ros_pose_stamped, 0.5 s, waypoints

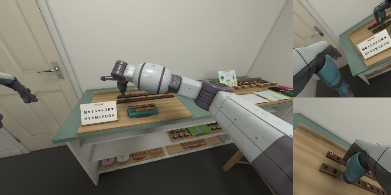R 926 -32 897, 10 -2 -99, 98 -16 11, 13, tips 22 35 153, 23 82 155, 9 54 92. L 637 333 1045, 0 0 -100, -100 0 0, 119, tips 22 14 152, 30 -130 154, 6 -130 154. Base. Head -16 31. Camera 265 -24 1252, 82 -23 -52, -27 -96 0
right_pose: {position: {x: 0.9259, y: -0.0320, z: 0.8970}, orientation: {x: 0.760, y: 0.647, z: 0.033, w: 0.042}}
right_gripper: {position: 0.0130}
right_thumb: {thumb_x: 0.0217, thumb_y: 0.0347, thumb_z: 0.1529}
right_index: {index_x: 0.0228, index_y: 0.0819, index_z: 0.1553}
right_middle: {middle_x: 0.0087, middle_y: 0.0543, middle_z: 0.0924}
left_pose: {position: {x: 0.6367, y: 0.3329, z: 1.0454}, orientation: {x: -0.707, y: 0.707, z: 0.001, w: 0.000}}
left_gripper: {position: 0.1190}
left_thumb: {thumb_x: 0.0215, thumb_y: 0.0137, thumb_z: 0.1519}
left_index: {index_x: 0.0299, index_y: -0.1297, index_z: 0.1536}
left_middle: {middle_x: 0.0058, middle_y: -0.1301, middle_z: 0.1545}
base: {forward: 0.0000, left: 0.0000, turn_left: 0.000}
head: {pan: -0.272, tilt: 0.546}

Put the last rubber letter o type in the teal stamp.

right_pose: {position: {x: 1.0131, y: 0.0041, z: 0.8791}, orientation: {x: 0.761, y: 0.647, z: 0.032, w: 0.036}}
right_gripper: {position: 0.0127}
right_thumb: {thumb_x: 0.0219, thumb_y: 0.0348, thumb_z: 0.1530}
right_index: {index_x: 0.0225, index_y: 0.0817, index_z: 0.1552}
right_middle: {middle_x: 0.0086, middle_y: 0.0543, middle_z: 0.0918}
left_pose: {position: {x: 0.6366, y: 0.3330, z: 1.0453}, orientation: {x: -0.707, y: 0.707, z: 0.000, w: 0.000}}
base: {forward: 0.0001, left: 0.0000, turn_left: 0.000}
head: {pan: -0.270, tilt: 0.546}
